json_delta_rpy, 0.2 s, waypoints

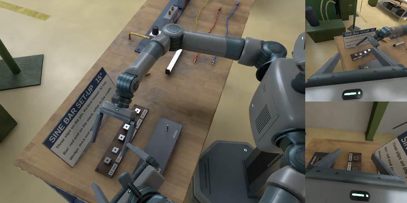R 723 167 979, 25 75 -62, 93 -36 -6, 128. L 641 329 1203, 53 -60 -60, -59 -77 24, 128. Base. Camera 519 554 1834, 5 -58 -81, -100 -8 0

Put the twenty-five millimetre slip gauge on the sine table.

{"right": {"position": {"x": 5.4, "y": 10.6, "z": -8.1}, "rotation": {"roll": -1.9, "pitch": -2.6, "yaw": 1.1}}, "left": {"position": {"x": 0.1, "y": -0.7, "z": 0.1}, "rotation": {"roll": 0.0, "pitch": -0.1, "yaw": 0.0}}, "base": {"forward": 0.2, "left": 0.2, "turn_left": 0.0}}
